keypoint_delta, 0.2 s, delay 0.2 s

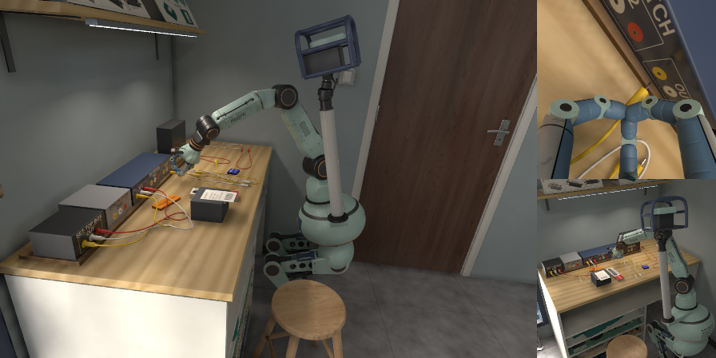R -349 526 1252, -53 84 10, -25 -27 93, 0, tips 0 -8 133, 6 3 130, -7 7 134. Base. Camera 569, 3 39 92, 100 -7 0

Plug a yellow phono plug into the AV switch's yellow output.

R483501499498499507501501499t500510493i491495493m513490488 B500500500
